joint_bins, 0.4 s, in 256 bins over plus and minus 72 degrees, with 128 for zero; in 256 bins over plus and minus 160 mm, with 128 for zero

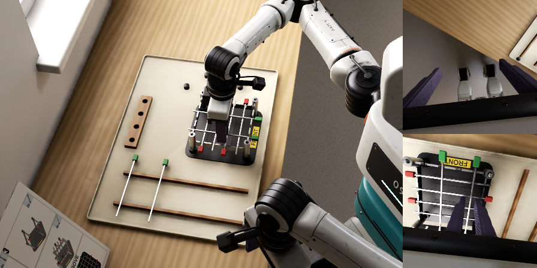R joints 80 97 -72 124 -85 95 65, 305 -432 65, 0 0 -100, 61 79 0, 20. L joints 128 11 -100 76 -53 97 -116, 441 24 263, 0 0 -100, 0 -100 0, 128. Torso joints 260. Camera 704 362 1260, -24 -55 -80, -90 44 -4

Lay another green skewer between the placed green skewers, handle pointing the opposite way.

130 127 131 127 131 133 128 39 128 128 128 128 128 128 128 255 128
